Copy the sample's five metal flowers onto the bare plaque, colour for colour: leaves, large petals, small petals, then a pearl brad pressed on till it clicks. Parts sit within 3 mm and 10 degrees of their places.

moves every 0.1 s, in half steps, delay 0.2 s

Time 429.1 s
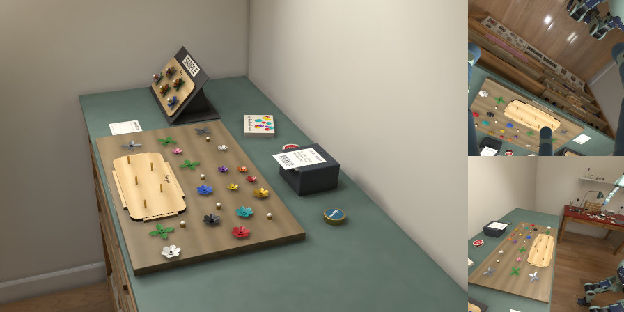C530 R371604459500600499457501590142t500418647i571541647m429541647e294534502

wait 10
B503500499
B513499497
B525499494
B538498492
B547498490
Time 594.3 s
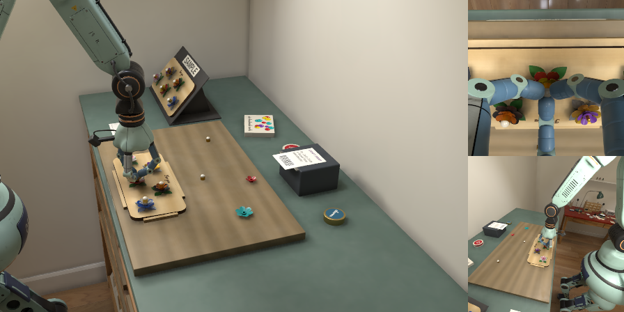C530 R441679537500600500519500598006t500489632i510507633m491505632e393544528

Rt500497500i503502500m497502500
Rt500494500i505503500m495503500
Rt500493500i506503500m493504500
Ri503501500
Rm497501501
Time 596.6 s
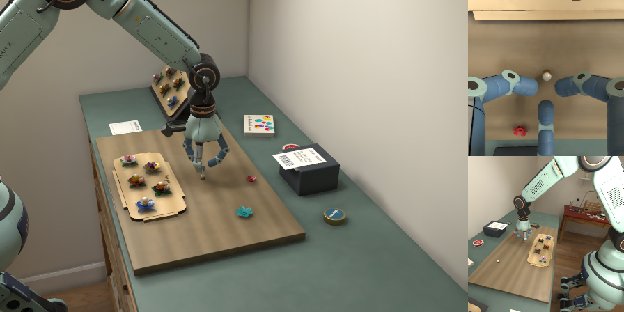C530 R481678547500600500519500598021t500482633i516510633m484509633e414560533

R500520502
R500538504
R500540502
R500530500
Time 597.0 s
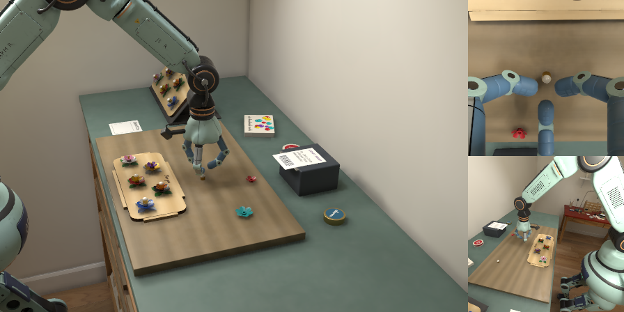C530 R481682547500600500519500598021t500482633i516510633m484509633e416562534

R500516500
R500506500
hold
Rt500505500i496497500m505497500
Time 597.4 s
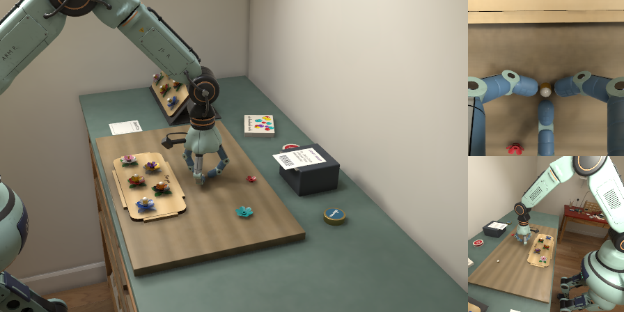C530 R481686547500600500519500598021t500482633i516510633m484509633e418564534

hold
Rt500505500i496497500m505497500
Rt500505500i496497500m505497500
Rt500505500i496497500m505497500
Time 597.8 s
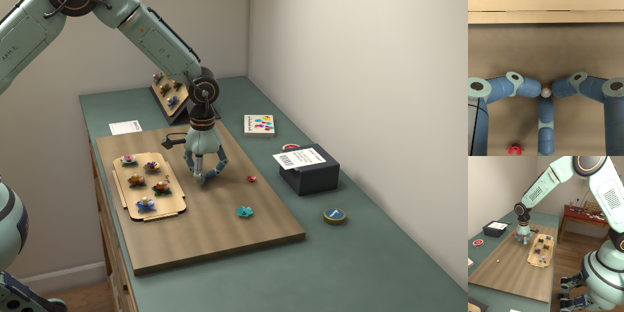C530 R481686547500600500519500598012t500486633i512507633m488507633e418564534

Rt500500499i499499499m501500499
Rt500504496i493496494m507496494
Rt500509492i487492488m513493488
Rt500513490i483490485m517490485
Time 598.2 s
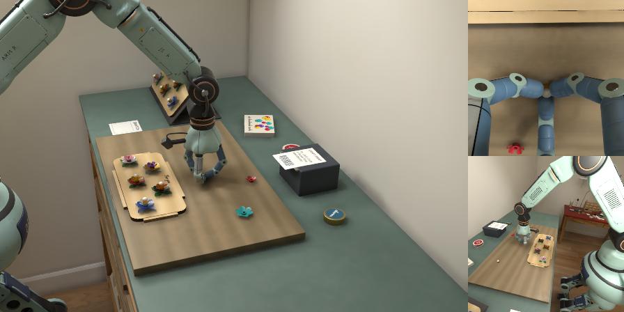C530 R481686547500600500519500598008t500488633i511506633m491505633e418564534

Rt500512492i484491487m515491487
Rm516491486
Ri484490486
R500500500
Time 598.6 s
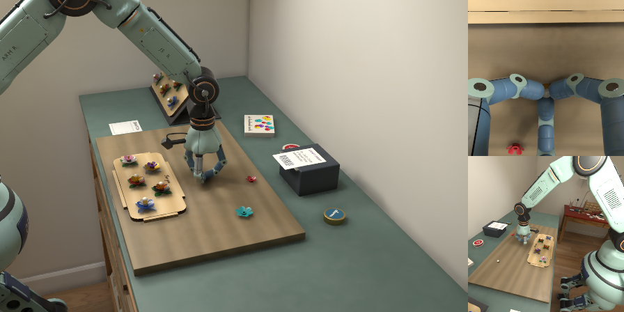C530 R481686547500600500519500598006t500489632i510506632m491505632e418564534

R500496500
R500478500
R496458502
R480440504
R458434509
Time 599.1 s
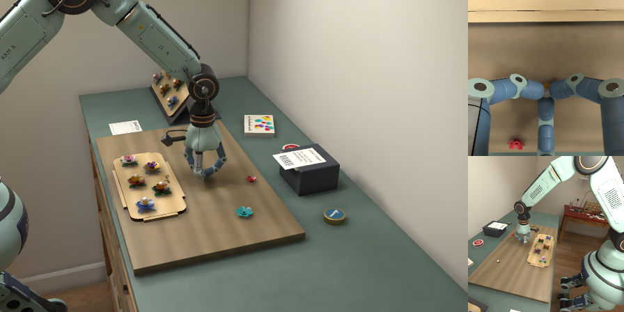C530 R481681547500600500519500598006t500489632i510506632m491505632e416561534

R430456515
R406484520
R400500520
R402504520
